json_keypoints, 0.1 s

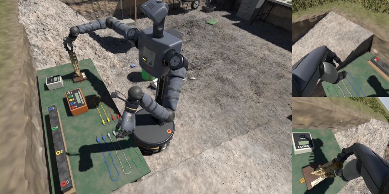R 457 -681 1057, 0 0 -100, 45 -90 0, 17, tips 14 31 124, 25 61 125, 6 65 125, -10 42 56, -22 42 51. L 608 331 1127, 44 -26 -86, -46 -89 3, 8, tips 15 -30 124, 16 -63 125, 6 -44 74, -10 -40 66, -21 -39 60. Base. Camera 784 726 1831, -46 -51 -72, -77 64 4
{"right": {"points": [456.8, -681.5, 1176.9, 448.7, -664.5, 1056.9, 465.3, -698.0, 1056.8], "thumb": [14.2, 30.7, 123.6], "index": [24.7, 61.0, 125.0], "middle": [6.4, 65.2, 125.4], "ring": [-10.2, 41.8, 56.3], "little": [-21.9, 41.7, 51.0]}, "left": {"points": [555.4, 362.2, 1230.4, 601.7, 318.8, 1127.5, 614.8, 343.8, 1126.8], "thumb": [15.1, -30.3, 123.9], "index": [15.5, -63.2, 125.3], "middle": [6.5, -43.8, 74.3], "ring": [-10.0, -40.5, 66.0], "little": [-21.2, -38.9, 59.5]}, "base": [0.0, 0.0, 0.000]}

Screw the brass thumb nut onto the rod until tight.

{"right": {"points": [454.4, -682.4, 1176.7, 453.9, -670.9, 1056.7, 454.7, -693.6, 1056.7], "thumb": [18.1, 60.6, 110.6], "index": [21.5, 47.1, 119.5], "middle": [5.7, 47.1, 117.4], "ring": [-10.6, 42.7, 55.8], "little": [-21.5, 41.7, 50.8]}, "left": {"points": [554.6, 361.8, 1230.9, 601.0, 318.4, 1128.0, 614.0, 343.3, 1127.3], "thumb": [15.3, -30.6, 123.9], "index": [15.1, -62.6, 125.5], "middle": [6.4, -43.9, 74.4], "ring": [-10.0, -40.6, 66.2], "little": [-20.9, -38.8, 59.4]}, "base": [-0.1, 0.0, 0.000]}
